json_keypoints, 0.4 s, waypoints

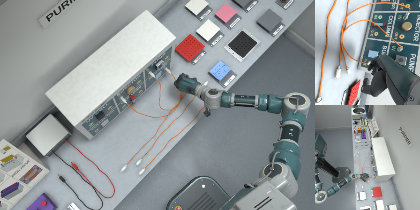R 601 -297 90, 60 -53 -61, 64 77 -4, 15, tips 17 25 106, 18 66 107, 6 44 74, -10 40 66, -21 39 59. Base. Camera 292 161 1483, 20 -19 -96, -66 -76 1
{"arm": {"points": [529.7, -234.0, 162.6, 590.2, -310.5, 90.5, 612.2, -283.7, 89.0], "thumb": [16.9, 25.0, 106.1], "index": [17.5, 65.8, 107.4], "middle": [6.5, 43.5, 73.9], "ring": [-10.0, 40.3, 65.9], "little": [-21.5, 38.8, 59.2]}, "base": [0.0, 0.0, 0.000]}

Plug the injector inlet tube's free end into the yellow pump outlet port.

{"arm": {"points": [553.6, -250.5, 111.4, 610.2, -325.7, 35.0, 633.0, -300.1, 34.4], "thumb": [16.8, 26.4, 106.2], "index": [16.7, 67.6, 107.3], "middle": [6.9, 43.6, 74.3], "ring": [-10.0, 39.9, 66.2], "little": [-21.2, 38.3, 59.4]}}
